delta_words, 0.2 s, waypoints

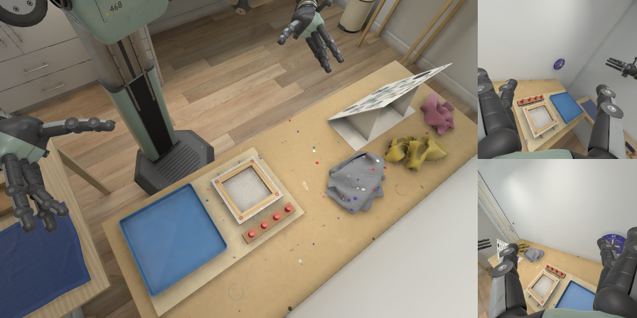R -230 372 171, 95 7 -31, -32 17 -93, 126, tips 0 -76 145, 23 103 129, 0 74 147, -23 103 129. L 202 454 556, -13 7 -99, -91 -40 9, 126, tips 0 76 145, 23 -103 129, 0 -74 147, -23 -103 129. Camera 1751, 5 89 45, 100 -5 0

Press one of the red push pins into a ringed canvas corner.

R right 4 down 9 near 4 tipaway 3 ccw 2 tipright 2t500504500i500500500m500496500r500500500 L right 4 down 9 near 7 tipaway 0t500496500i500500500m500504500r500500500
